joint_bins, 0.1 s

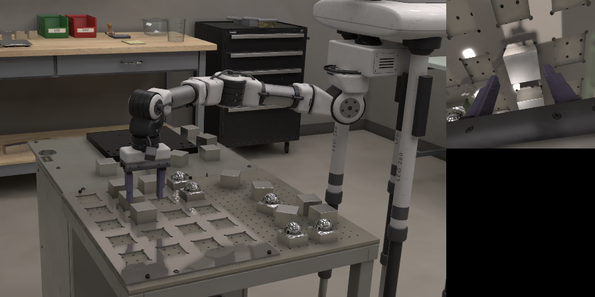R joints 17 98 -93 54 -83 93 -54, 900 113 66, 0 -2 -100, 100 2 0, 66. Torso joints 542. Base. Camera 1393 1458 619, -44 -85 -29, -89 45 4

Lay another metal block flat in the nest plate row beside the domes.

142 130 131 147 130 128 131 152 128 128 128 128
